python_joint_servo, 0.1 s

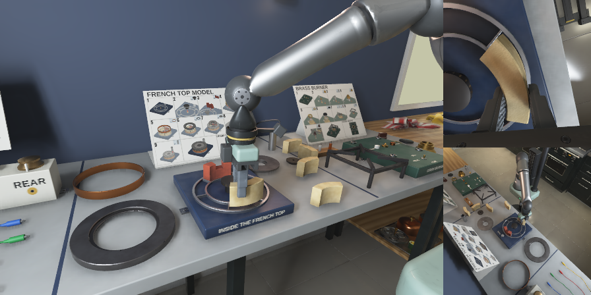R joints -36 31 19 92 -11 58 -19, 394 417 948, 0 0 -100, -97 22 0, 26. Torso joints 473. Base. Camera -44 668 1236, 85 -39 -34, -42 -91 1
arm.servo_j([-0.631, 0.547, 0.325, 1.612, -0.194, 1.018, -0.329])
arm.gripper.move(0.026)
torso.move(0.473)
base.move(0.000, 0.000, 0.000)

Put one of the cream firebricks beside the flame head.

arm.servo_j([-0.633, 0.552, 0.323, 1.616, -0.197, 1.010, -0.326])
arm.gripper.move(0.013)
